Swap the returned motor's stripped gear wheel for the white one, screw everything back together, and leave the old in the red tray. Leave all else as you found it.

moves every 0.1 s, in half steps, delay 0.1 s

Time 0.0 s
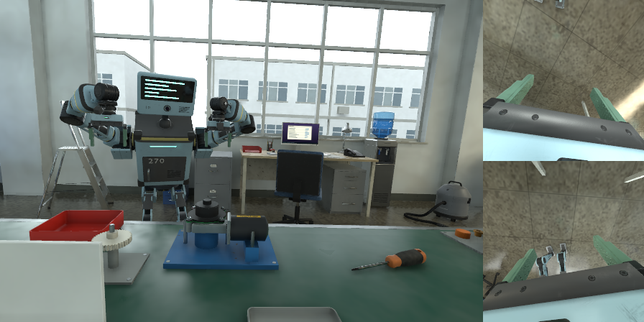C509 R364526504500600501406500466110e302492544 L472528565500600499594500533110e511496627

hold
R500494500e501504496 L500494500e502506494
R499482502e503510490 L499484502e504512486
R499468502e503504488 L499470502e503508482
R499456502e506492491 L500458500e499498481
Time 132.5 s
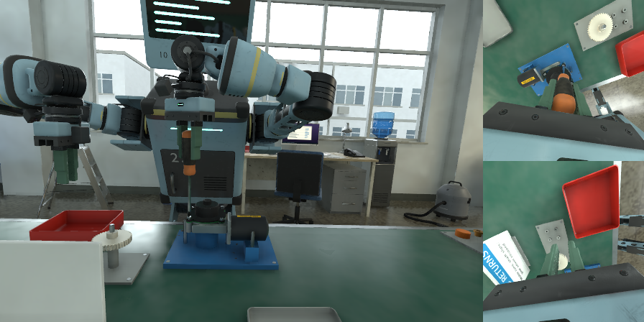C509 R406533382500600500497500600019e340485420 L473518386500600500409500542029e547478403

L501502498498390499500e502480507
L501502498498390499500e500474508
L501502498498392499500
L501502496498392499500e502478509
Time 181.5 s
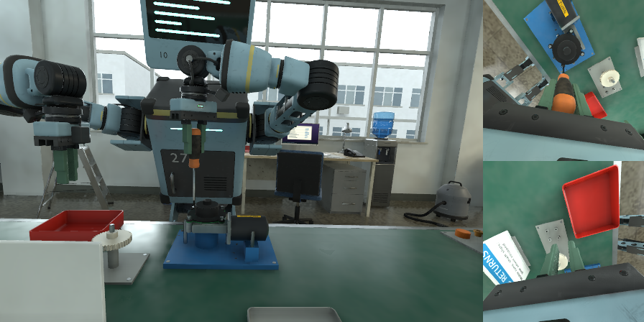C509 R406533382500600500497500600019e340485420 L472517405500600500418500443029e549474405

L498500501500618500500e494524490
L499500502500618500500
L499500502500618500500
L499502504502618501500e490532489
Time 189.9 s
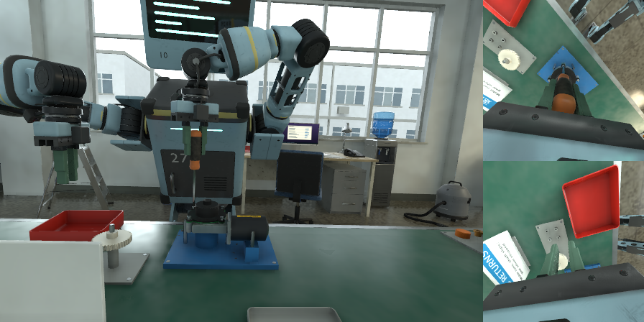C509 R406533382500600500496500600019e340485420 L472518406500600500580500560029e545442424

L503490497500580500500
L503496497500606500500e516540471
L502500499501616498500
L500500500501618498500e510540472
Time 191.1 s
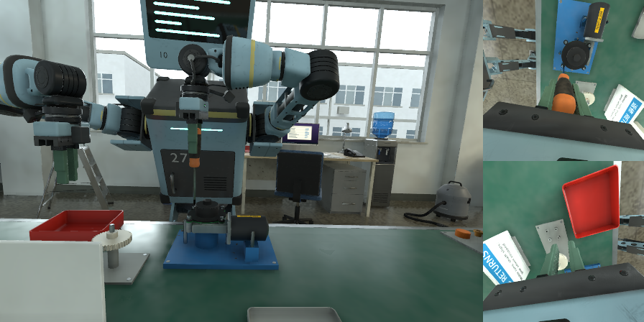C509 R406533382500600500497500600019e340485420 L473517405500600500482500402029e550465408

L498502499500618500500
L498500499500618500500e493532486
L498500501500618500500
L498500501500616500500e493530488
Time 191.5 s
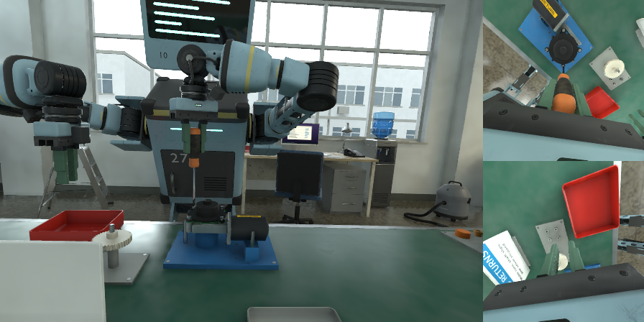C509 R406533382500600500497500600019e340485420 L472517405500600500408500461029e548475404

L499500502502616501500
L499500502502618501500e494528490
L499502502500618500500
L499502504500618500500e492524492
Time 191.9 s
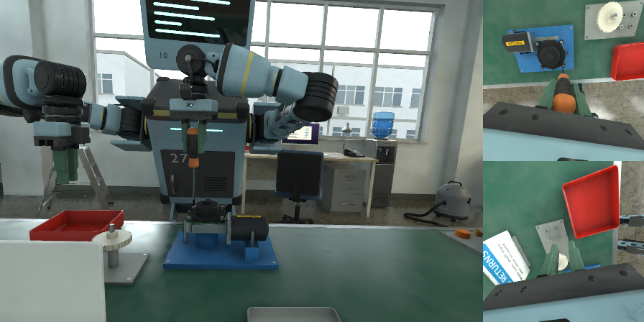C509 R406533382500600500497500600019e340485420 L472517405500600500412500547029e547481402

L499504502500588500500
L500508500500548500500e502500501
L500508500500518500500e503492503
L500502500500504500500
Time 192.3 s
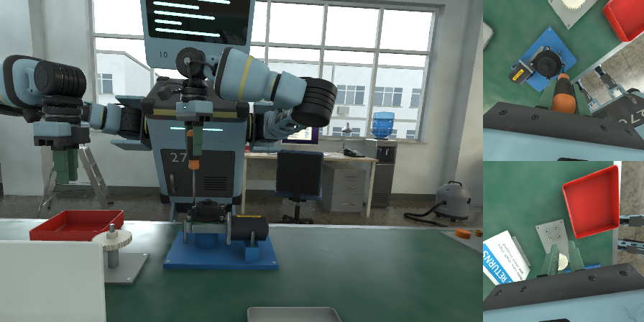C509 R406533382500600500496500600019e340485420 L472518405500600500440500580029e546482401

hold
L500500500500500500500
hold
L501500498500466500500e508468510
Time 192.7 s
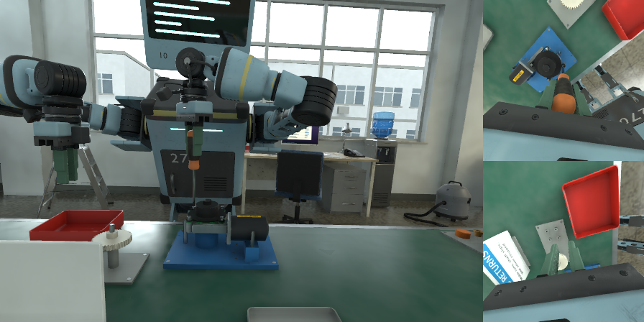C509 R406533382500600500497500600019e340485420 L472518405500600500440500580029e546482401

L501500498500418500500e510454515
L501500498498390499500e509458515
L501500498496384499500
L501500496498384499500e507466514
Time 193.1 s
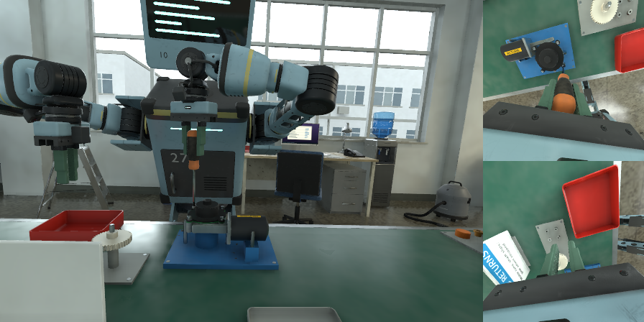C509 R406533382500600500497500600019e340485420 L472518405500600500402500520029e548474404

L501500496498384499500
L503500497496388499500
L502500499496394499500
L502500499496394499500
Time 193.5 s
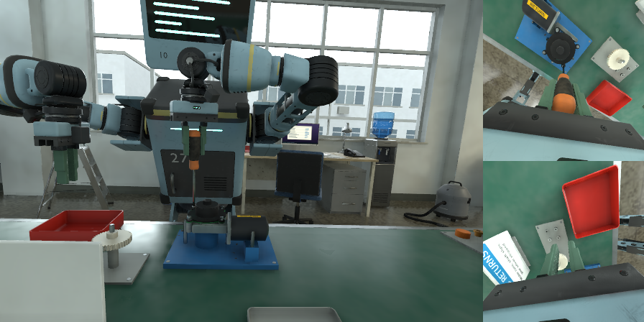C509 R406533382500600500497500600019e340485420 L472518405499600501414500449029e549469406

L502500499496390499500
L502500499496386499500e500466516
L502500499499384498500
L502500499499382498500e496460522
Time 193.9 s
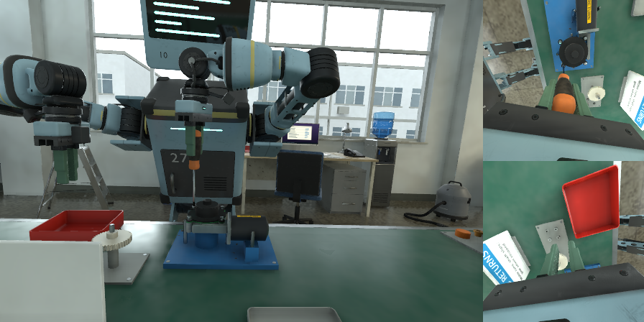C509 R406533382500600500497500600019e340485420 L473518405499600500481500402029e550464409

L502500499499384498500
L502500501497384497500e493456525
L502500501497384497500
L502500501498384499500e488456528
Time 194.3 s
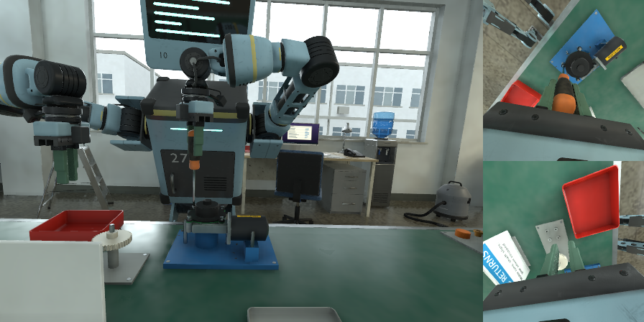C509 R406533382500600500497500600019e340485420 L473518405499600500563501422029e550456414

L500500500498384499500
L500500500499384498500e482456530
L500500500499384498500
L499500502498384499500e478456536
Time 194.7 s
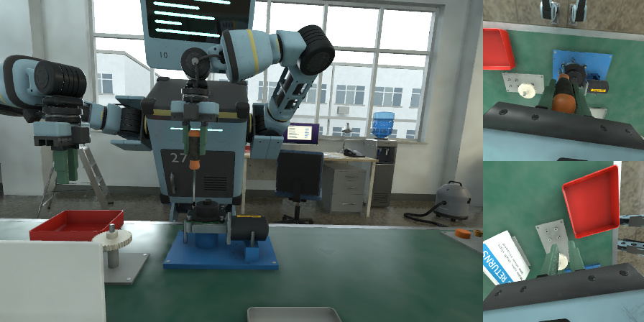C509 R406533382500600500497500600019e340485420 L473519406499600501600501499029e547447420

L498500501498384499500
L498496499498422499500e491486512
L500490500500500500500e518536470
L502488499500566500500e531558454
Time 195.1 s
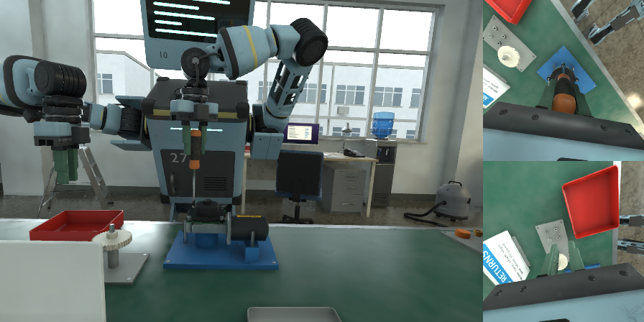C509 R406533382500600500497500600019e340485420 L472518406500600500584500555029e545443423

L503494497500600500500e523554461
L502498501501614498500
L500500500501618498500e510540472
L501500498501616498500
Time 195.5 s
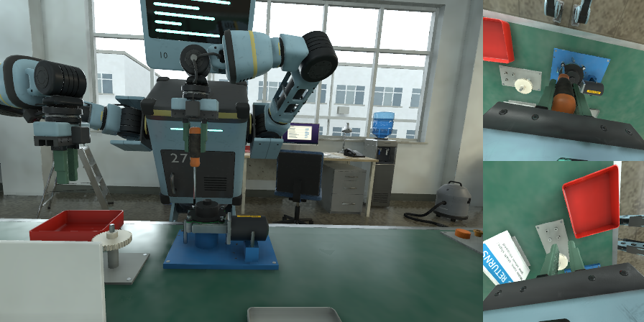C509 R406533382500600500497500600019e340485420 L473517406500600499597500477029e549454415

L501500498502616499500e504538476
L501502498502618501500
L501500498500618500500e501536480
L501500498500618500500
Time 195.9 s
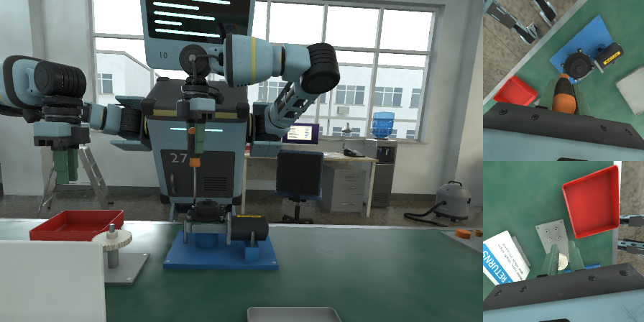C509 R406533382500600500497500600019e340485420 L473517405500600500553500415029e550461411

L498500499501618498500e496532482
L498502499501618498500
L496500499502616501500e494534484
L498500499502616501500
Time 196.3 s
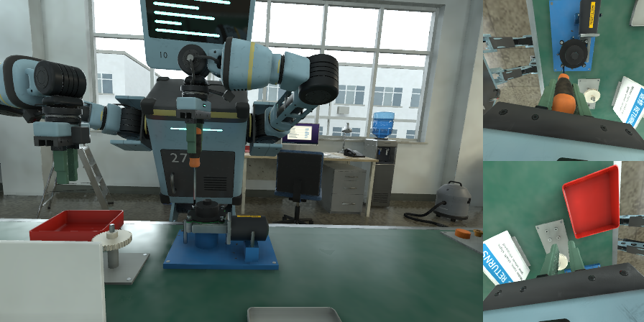C509 R406533382500600500497500600019e340485420 L473517405500600500458500409029e549470406

L498500499500616500500e493528488
L498502501500618500500
L498500501500618500500e495530488
L499500502502618501500
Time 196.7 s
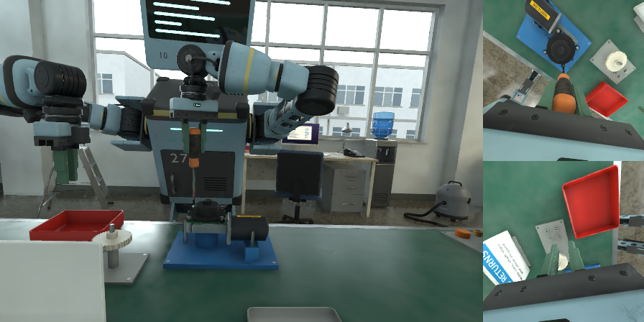C509 R406533382500600500497500600019e340485420 L472517405500600500407500464029e548475404

L499500502502618499500e494526490
L498502501500618500500
L498500501500618500500
L499504502502598501500e495520495
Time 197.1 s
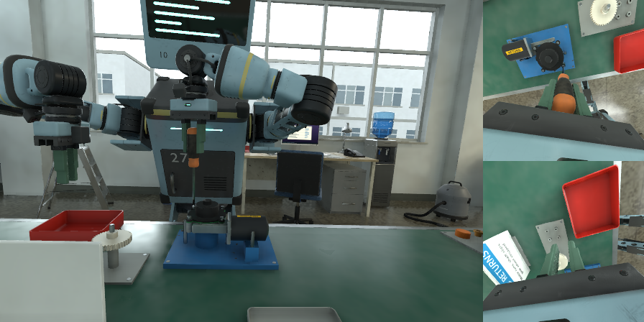C509 R406533382500600500497500600019e340485420 L472517405500600500419500559029e546484401

L499508502502560501500e502500501
L502508501500526500500e506498502
L502504501500508500500e504498501
hold
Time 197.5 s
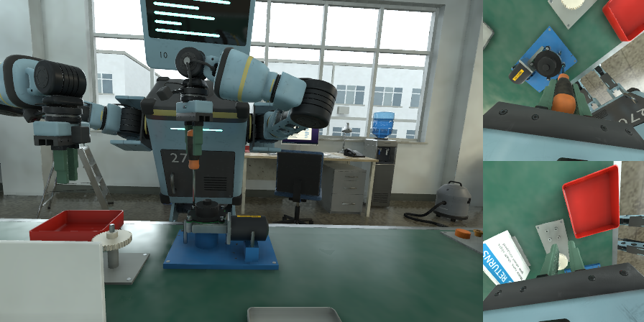C509 R406533382500600500497500600019e340485420 L472518405500600500439500579029e546484401

L500502500
hold
L500502500500478500500e506474508
L501502498500432500500e513458514
L501500498498396499500
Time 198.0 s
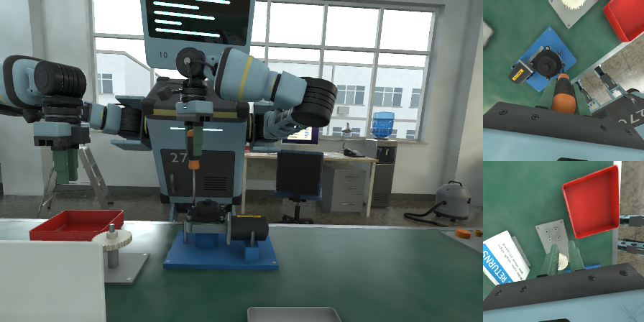C509 R406533382500600500497500600019e340485420 L472518405500600500435500576029e547481402

L501500498498384499500e507466512
L501500496498384499500
L501500496498384499500e505466514
L502500499498386499500
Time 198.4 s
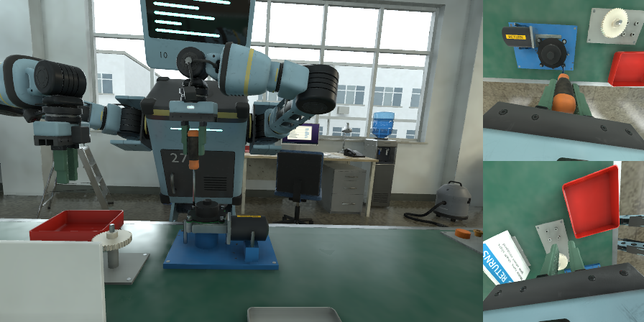C509 R406533382500600500497500600019e340485420 L472518405500600501400500504029e549474404

L502500499496392499500e505470514
L502500499497396497500
L502500499499392498500
L502500499499388498500
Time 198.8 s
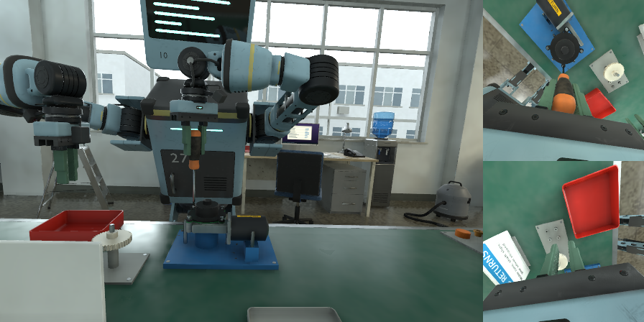C509 R406533382500600500497500600019e340485420 L472518405499600501437500422029e550467408

L502500499499386498500
L502500499499384498500e499464518
L502500501497384497500
L502500501497384497500e496458524
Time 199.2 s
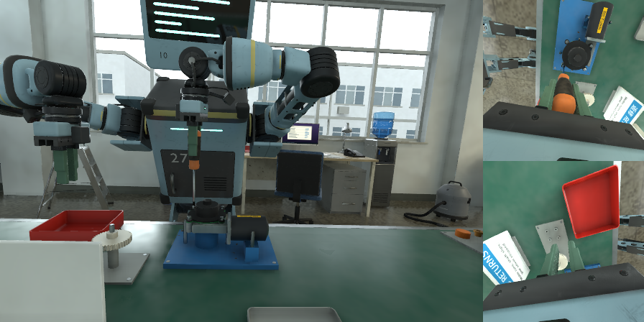C509 R406533382500600500497500600019e340485420 L473518405499600501507501400029e550462410

L502500501499384498500
L502500501499384498500e491458525
L499500502499384498500
L499500502499384498500e486456529
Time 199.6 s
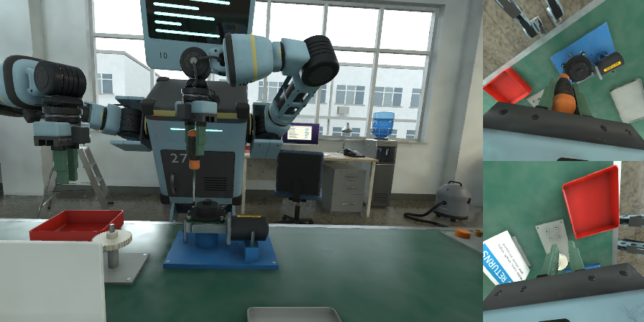C509 R406533382500600500497500600019e340485420 L473518406499600501587501451029e549452416

L499500502498384499500
L500500500500384500500e483456533
L498500499500384500500
L498498501498404499500
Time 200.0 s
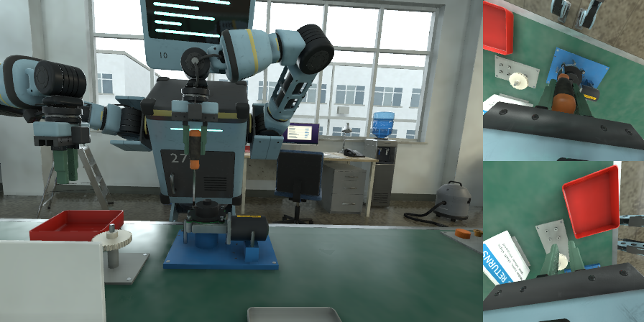C509 R406533382500600500497500600019e340485420 L473518406499600500597500525029e546445422

L498492501498476499500e506510491
L500486500500550500500e519534474
L505490497502594499500e518538472
L502496499501610498500e514538471
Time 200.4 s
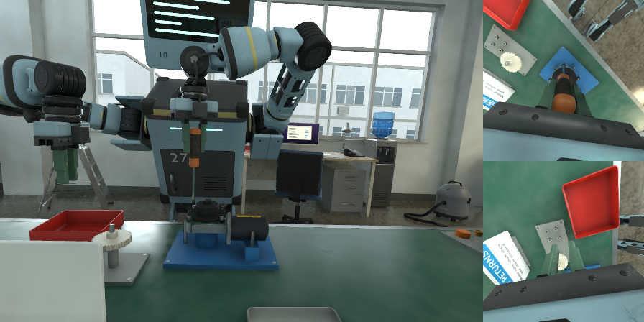C509 R406534382500600500496500600019e340485420 L473517406500600500593500537029e547447420

L500500500500616500500
L501502498500618500500e512542472
L501502496500618500500
L501500498501618498500e504534478
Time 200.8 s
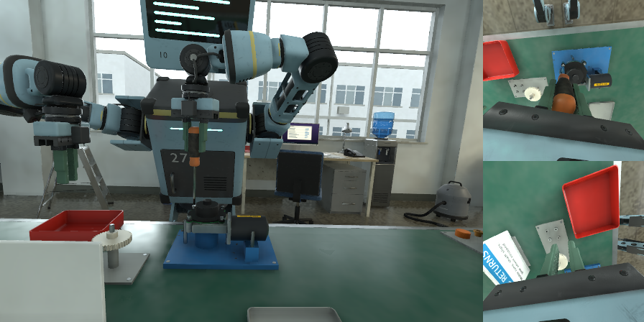C509 R406533382500600500497500600019e340485420 L473516406500600500593500462029e549454415

L500500500501618498500
L498500499502616501500e501536480
L499502498502616501500
L501500498500618500500e499536481
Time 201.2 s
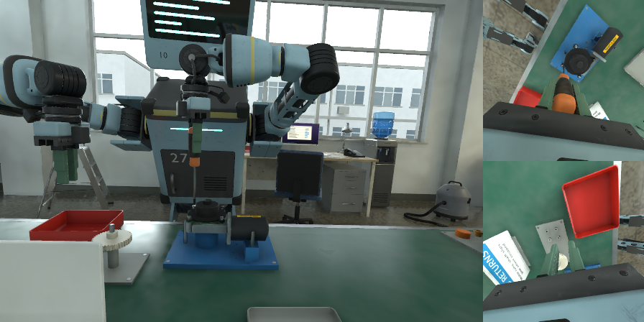C509 R406533382500600500497500600019e340485420 L473516405500600500529500404029e550462410

L500500500500618500500
L498500499501618498500e494532484
L498502499501618498500
L498500501500618500500e493532486
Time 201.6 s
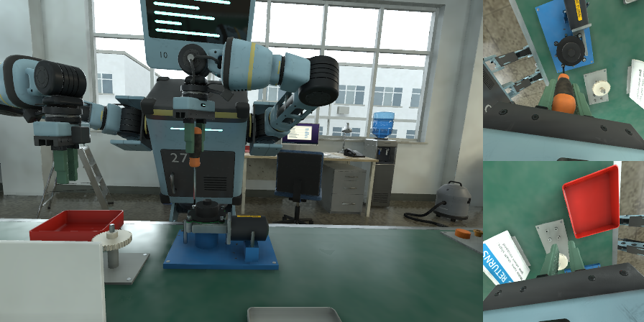C509 R406533382500600500497500600019e340485420 L473516405500600500444500417029e549470406

L498500501502618501500e495528488
L498500501502618501500
L498502501502618501500e490528489
L498500499500616500500
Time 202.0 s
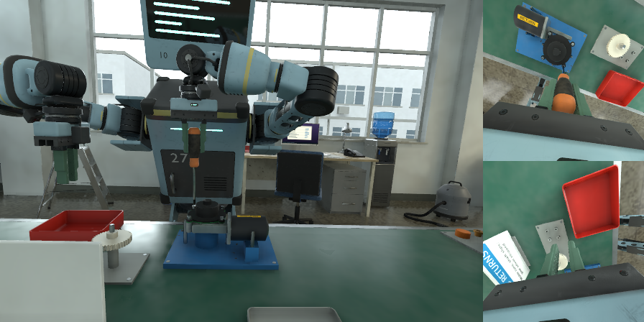C509 R406533382500600500497500600019e340485420 L472516405500600500400500491029e548477403

L499500502500616500500
L499502502502608501500e496524493
L499506502502572501500
L499510502500534500500e506498502
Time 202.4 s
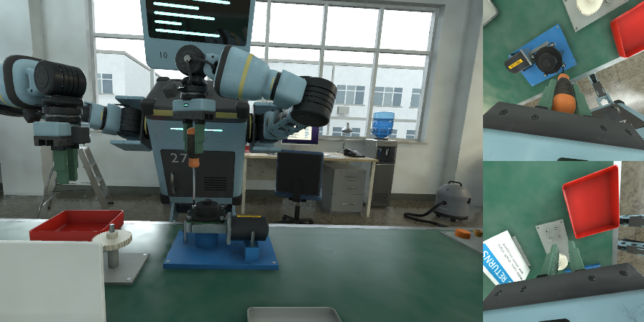C509 R406533382500600500497500600019e340484420 L472517405500600500432500574029e546483401

L500508500500512500500
hold
hold
L500502500500500500500
